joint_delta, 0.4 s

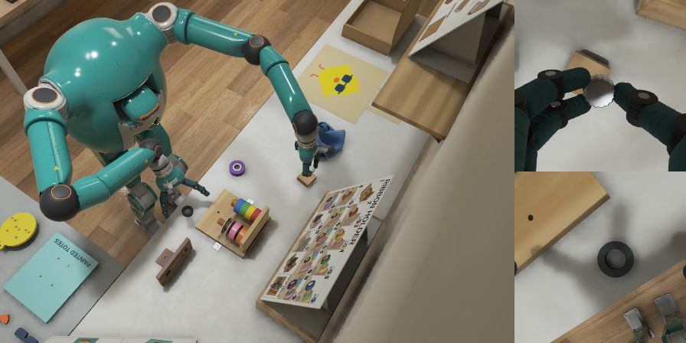R joints 98 56 -95 131 52 -76 -134, 426 -115 68, 44 0 -90, -45 -87 -22, 126, tips 0 -75 146, 12 73 147, -12 74 146. L joints 98 43 -82 51 -92 76 -40, 679 233 111, 19 8 -98, 33 -94 -1, 15, tips 0 18 145, 12 -16 145, -12 -14 145. Torso joints 457. Base. Camera 973 -454 1298, -31 41 -86, 78 63 2

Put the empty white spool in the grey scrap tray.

R467465452523272425576478t500514500i500484500m500484500 L500500500500500500500485t500487494i500510497m500509497 B500500500
